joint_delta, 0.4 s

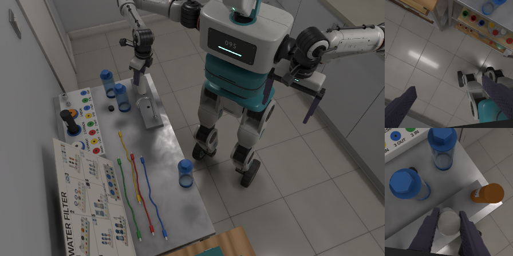R joints 99 82 -97 140 82 -101 136, 302 -366 980, 5 -25 -97, -98 -19 0, 37. L joints -7 129 39 109 137 -99 39, 324 296 1228, 0 0 -100, 0 -100 0, 128. Torso joints 395. Base. Camera 989 378 1962, -49 -32 -81, -55 84 0

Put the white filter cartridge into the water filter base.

R542351490347522525358463 L500500500501500501501500 B500500500
